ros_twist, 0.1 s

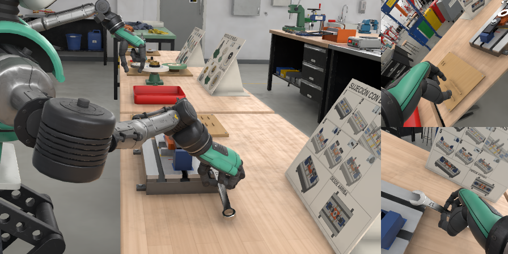R 490 -247 24, 11 27 -96, 95 -31 2, 5, tips 17 32 107, 18 60 108, 6 44 64, -11 42 57, -22 41 51. L 475 398 194, 1 0 -100, -86 51 -1, 17, tips 15 -25 124, 15 -69 125, 6 -43 74, -10 -40 66, -21 -39 60. Base. Camera 32 -1099 437, 39 88 -27, 92 -39 4

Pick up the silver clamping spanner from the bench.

right_twist: {linear: {x: 0.008, y: 0.005, z: -0.024}, angular: {x: 0.03, y: -0.04, z: -0.07}}
right_gripper: {position: 0.000}
right_thumb: {thumb_x: 0.000, thumb_y: 0.000, thumb_z: 0.000}
right_index: {index_x: 0.000, index_y: 0.000, index_z: 0.000}
right_middle: {middle_x: 0.000, middle_y: 0.000, middle_z: 0.000}
right_ring: {ring_x: 0.000, ring_y: 0.000, ring_z: 0.000}
right_little: {little_x: 0.000, little_y: 0.000, little_z: 0.000}
left_twist: {linear: {x: 0.000, y: 0.000, z: 0.000}, angular: {x: 0.00, y: 0.00, z: 0.00}}
left_gripper: {position: 0.017}
left_thumb: {thumb_x: 0.000, thumb_y: 0.000, thumb_z: 0.000}
left_index: {index_x: 0.000, index_y: 0.000, index_z: 0.000}
left_middle: {middle_x: 0.000, middle_y: 0.000, middle_z: 0.000}
left_ring: {ring_x: 0.000, ring_y: 0.000, ring_z: 0.000}
left_little: {little_x: 0.000, little_y: 0.000, little_z: 0.000}
cmd_vel: {linear: {x: 0.000, y: 0.000}, angular: {z: 0.00}}
